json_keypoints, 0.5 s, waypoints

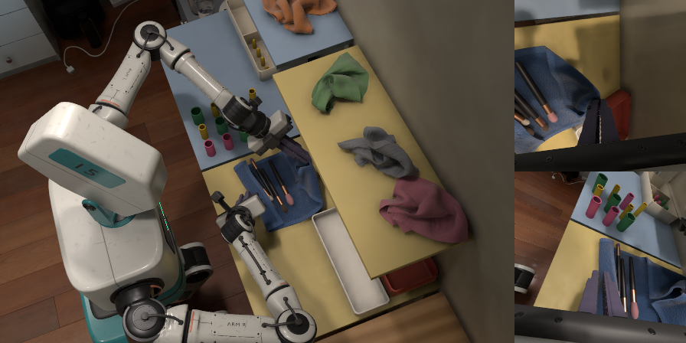R 360 101 59, 25 64 -73, 94 3 34, 9. L 555 121 126, 57 -38 -73, 79 3 61, 4. Base. Camera 267 -600 1515, 9 46 -88, 93 -35 -9
{"right": {"points": [330.5, 24.5, 146.2, 346.3, 100.9, 53.8, 373.7, 101.8, 63.9]}, "left": {"points": [485.9, 166.4, 213.2, 564.0, 121.0, 133.3, 545.2, 120.4, 118.8]}, "base": [0.0, 0.0, 0.000]}

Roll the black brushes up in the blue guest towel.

{"right": {"points": [317.5, 24.1, 113.5, 342.7, 105.6, 28.1, 366.1, 106.5, 39.8]}, "left": {"points": [455.3, 156.3, 254.4, 527.8, 118.2, 165.7, 506.3, 117.5, 152.2]}, "base": [0.2, 0.0, 0.000]}
